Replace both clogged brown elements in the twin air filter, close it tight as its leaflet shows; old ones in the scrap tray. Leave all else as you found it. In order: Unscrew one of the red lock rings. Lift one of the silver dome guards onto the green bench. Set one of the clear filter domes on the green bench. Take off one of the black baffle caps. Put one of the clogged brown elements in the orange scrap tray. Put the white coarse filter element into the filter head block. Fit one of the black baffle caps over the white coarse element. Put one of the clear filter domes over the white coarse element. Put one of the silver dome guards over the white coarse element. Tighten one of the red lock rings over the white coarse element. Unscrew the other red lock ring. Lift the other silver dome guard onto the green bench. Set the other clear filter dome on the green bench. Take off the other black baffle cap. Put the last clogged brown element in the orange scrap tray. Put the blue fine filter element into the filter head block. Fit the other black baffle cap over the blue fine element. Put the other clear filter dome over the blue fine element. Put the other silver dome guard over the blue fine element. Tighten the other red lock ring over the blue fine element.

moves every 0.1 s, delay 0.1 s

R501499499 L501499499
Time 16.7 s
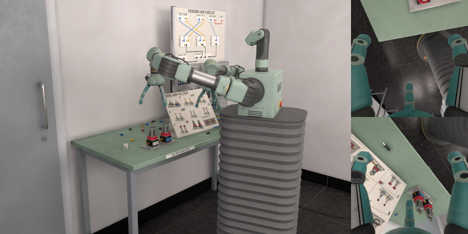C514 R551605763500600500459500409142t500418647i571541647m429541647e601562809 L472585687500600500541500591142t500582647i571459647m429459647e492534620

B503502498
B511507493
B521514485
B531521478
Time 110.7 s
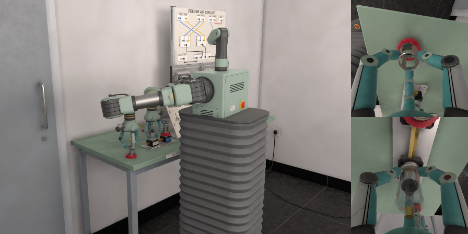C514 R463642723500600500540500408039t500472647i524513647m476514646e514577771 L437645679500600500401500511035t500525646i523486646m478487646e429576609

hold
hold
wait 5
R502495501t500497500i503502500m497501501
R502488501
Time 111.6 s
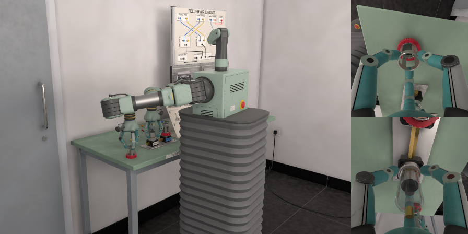C514 R463642723500600500540500408048t500468647i528516647m472516646e514577771 L437645679500600500401500511035t500525646i523486646m478487646e429576609

R501476500m498501500 L501494500
R501462500 L502487500
R501451500 L502474501
R502445500 L504459503
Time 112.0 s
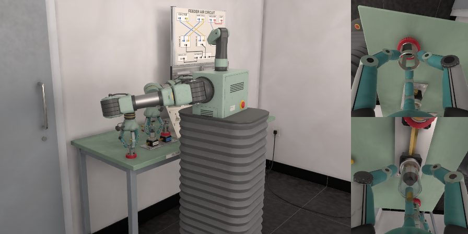C514 R463632723500600500540500408053t500466647i530517647m470517646e514570772 L437642679500600500401500511035t500525646i523486646m478487646e429575609

R510447507 L509450513
R524456518 L518450528
R541469533 L526454542t500478489i474517484m527516484
R555483547 L531457551t500481491i477515487m524514487
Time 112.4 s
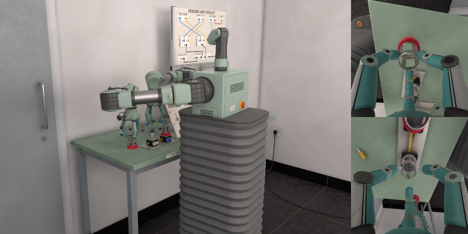C514 R468617727500600500540500408053t500466647i530517647m470517646e518560777 L441627685500600500401500511035t500525646i523486646m478487646e428567617

R564492555 L533459554
R569497557 L533459555
R570499557 L534460554
R570500557 L533460553
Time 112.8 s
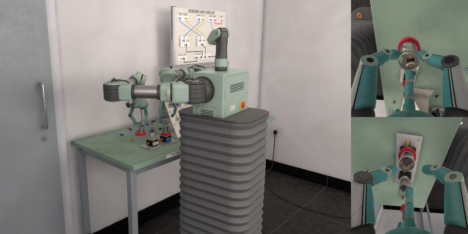C514 R486616743499600500540500408053t500466647i530517647m470517646e534559790 L450616701500600500401500511035t500525646i523487646m478487646e427562632

R570500557 L533463552
R569500556 L531468550
R565500553 L526481541
R558500547 L518497527
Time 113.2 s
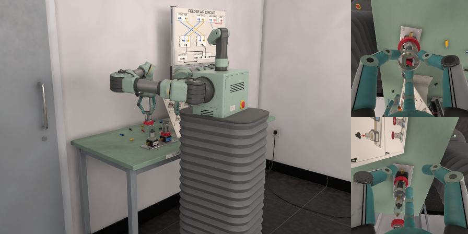C514 R508616761499600500540500408053t500466647i530517647m470517646e562559801 L460605717500600500401500511035t500525646i523487646m478487646e431554652

R546499537 L509507513
R534499526 L503508504
R521498515
R511499507
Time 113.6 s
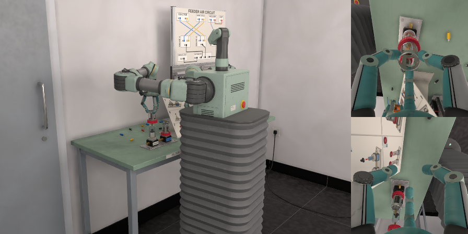C514 R524616774500600500540500408053t500466647i530517647m470517646e587559804 L463606723500600500401500511035t500525646i523487646m478487646e434555659

hold
R502499500
hold
hold
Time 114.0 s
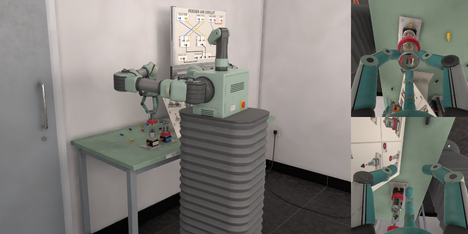C514 R525616775500600500540500408053t500466647i530517647m470517646e589559804 L463606723500600500401500511035t500525646i523487646m478487646e434555659

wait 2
R499498498 L500499497
R499498497
L500499497
hold
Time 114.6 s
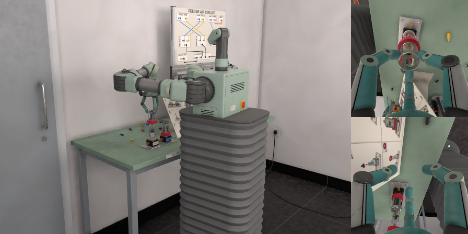C514 R525616774500600500540500408053t500466647i530517647m470517646e588559804 L463606723500600500401500511035t500525646i523487646m478487646e434555659

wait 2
L500505498
L500511498
L500516498
L500518498
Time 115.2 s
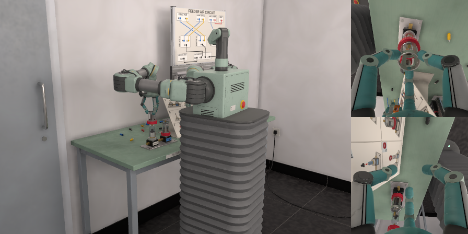C514 R525616774500600500540500408053t500466647i530517647m470517646e588559804 L463608723500600500401500511035t500525646i523487646m478487646e434557659

L500518498
L501518498
L501520498
L501522499
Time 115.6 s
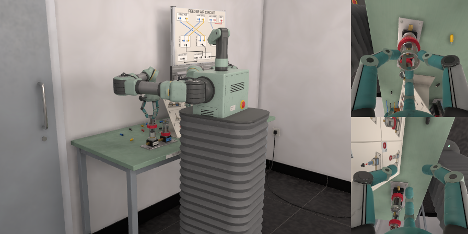C514 R524616774500600500540500408053t500466647i530517647m470517646e588559804 L463614722500600500401500511035t500525646i523487646m478487646e434560659

L500526499
L500528498
L500526498
L500523498
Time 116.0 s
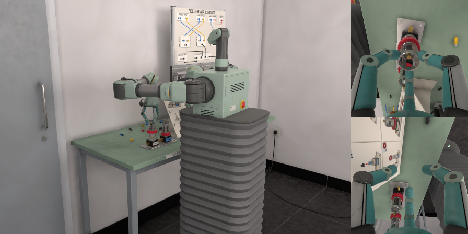C514 R525616774500600500540500408053t500466647i530517647m470517646e588559804 L463623722500600500401500511035t500525646i523487646m478487646e434567659

L501518499
L501515499
L501509499
Li476514487m523515487
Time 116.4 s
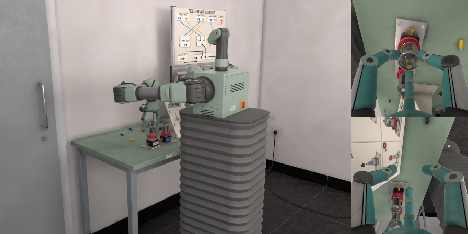C514 R524616774500600500540500408053t500466647i530517647m470517646e588559804 L463629723500600500401500511035t500525646i523487646m478487646e434570659

hold
L500499498
hold
hold
Lt500490496i488508495m513508495
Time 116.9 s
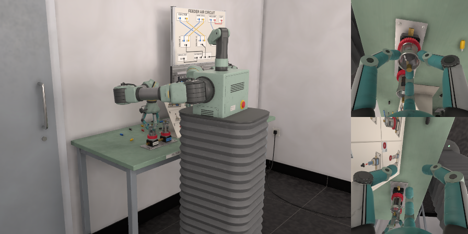C514 R525616774500600500540500408053t500466647i530517647m470517646e588559804 L463630722500600500401500511036t500525646i523486646m478488646e434571658

Lt500500499i500501500m501500500
Lt500501500i501499500m499499500
Lt500502500i502499500m498499500
Lt500503500i503498500m497499500
Lt500508500i507496500m493496500
Li506497500
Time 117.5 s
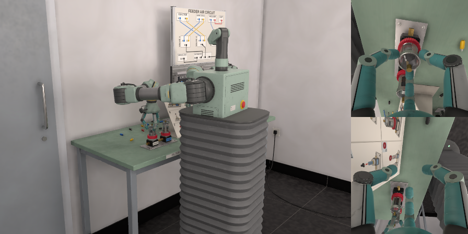C514 R524616774500600500540500408053t500466647i530517647m470517646e588559804 L463630722500600500401500511046t500531646i527484646m473485647e434571658

Li503498500
Li501500500
hold
L501501499500495500500t500508500i506497500m494496499
L501504499500486500500m494496500
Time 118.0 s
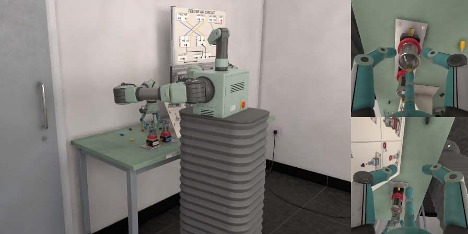C514 R524616774500600500540500408053t500466647i530517647m470517646e588559804 L463630722500600500401500511056t500536646i531482646m469482647e434571658

L501508499500473500500
L500512498500459500500
L500515498500449500500
L500517498501444500500
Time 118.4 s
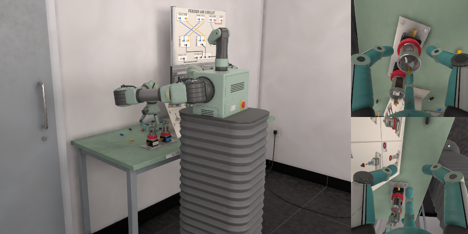C514 R525616774500600500540500408053t500466647i530517647m470517646e588559804 L463633722500600500402500480069t500543646i536479646m463479647e434576658

L500518498500442500500
L501518498500441500500
L501517498500445500500
L501514498500454500500
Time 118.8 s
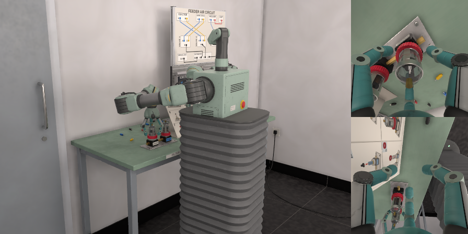C514 R524616774500600500540500408053t500466647i530517647m470517646e588559804 L463639722500600500427500431069t500543646i536479646m463479647e436584658

L500510499500467500500t500492501i493504501m507504500
L500505499500481500500t500489501i490505501m510506500
Lt500498500i499501500m502501500
Lt500492498i489506497m511507497
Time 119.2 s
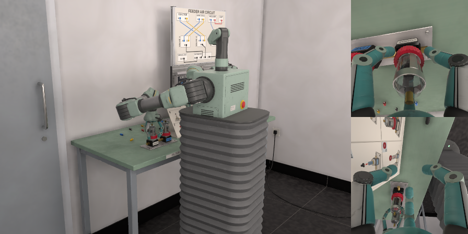C514 R525616774500600500540500408053t500466647i530517647m470517646e588559804 L463643722500600499463500407057t500537647i532482647m468481647e438590657

Lt500483494i478512491m522513491
Lt500474490i468518483m532519483
Lt500474489i467519482m534520481
Lt500476490i468518483m532519483
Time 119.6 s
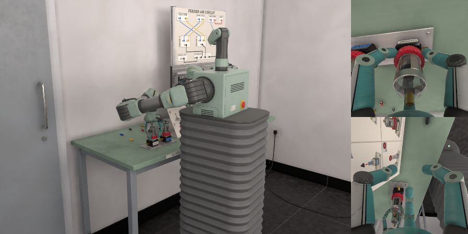C514 R525616774500600500540500408053t500466647i530517647m470517646e588559804 L463643722500600499465499406051t500533646i529483646m471483646e438591657

L500498498501513500500i469517484
L500498498501537500500t500477491i470517485m531518484
L500498499501560500500
L500498499500574500500
L500498499500580500500
